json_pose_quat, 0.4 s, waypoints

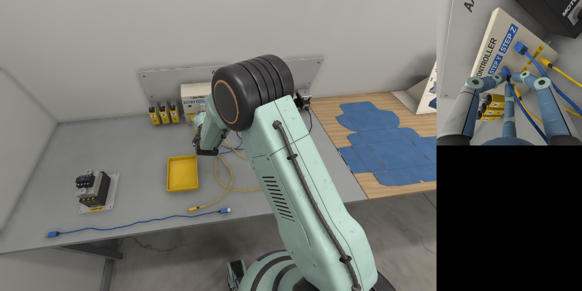R 653 183 969, 96 -1 -28, -28 1 -96, 13, tips 0 -14 147, 12 7 147, -13 8 147. Base. Head -8 54. Camera 43 200 1542, 58 -8 -81, -14 -99 0
{"arm": {"position": [0.653, 0.183, 0.969], "rotation": [0.423, -0.561, 0.571, -0.424], "gripper": 0.013, "thumb": [0.000, -0.014, 0.147], "index": [0.012, 0.007, 0.147], "middle": [-0.013, 0.008, 0.147]}, "base": [0.000, 0.000, 0.000], "head": [-0.140, 0.940]}

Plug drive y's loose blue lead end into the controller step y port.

{"arm": {"gripper": 0.000, "thumb": [0.000, -0.006, 0.147], "index": [0.005, 0.003, 0.147], "middle": [-0.006, 0.004, 0.147]}}
